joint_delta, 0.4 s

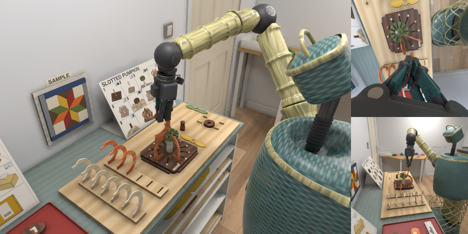R joints 140 23 73 112 -48 -78 14, 539 72 274, 5 4 -100, -89 45 -3, 3. Torso joints 462. Camera 37 721 803, 48 -69 -54, -82 -58 2

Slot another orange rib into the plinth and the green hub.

R582606431599505523711497
